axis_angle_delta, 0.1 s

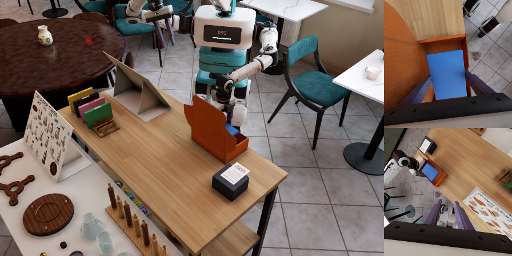R 423 -227 1245, 12 31 -94, -4 -95 -31, 40. L 598 72 911, 0 0 -100, -80 60 0, 102. Base. Camera 1836 178 1943, -75 -15 -64, -20 98 1

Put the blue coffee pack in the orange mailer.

right position: 0.0 0.0 0.0
left position: 0.0 0.1 -0.7; gripper: 8.8
base: 0.0 0.0 0.0
